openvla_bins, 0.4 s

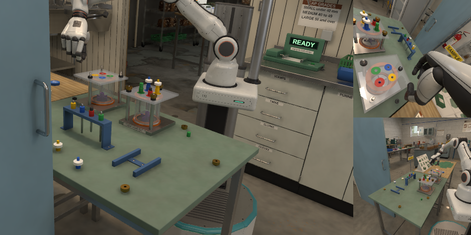R -432 -253 1604, -8 92 38, 3 38 -92, 17, tips 24 39 154, 25 94 157, 9 62 105, -14 57 94, -31 55 85. Base. Camera 611, 11 -92 -37

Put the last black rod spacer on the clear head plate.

103 132 155 120 177 151 32 128 128 128 128 128 128 128 128 128 128 128 128 128 128 128 128 128 128
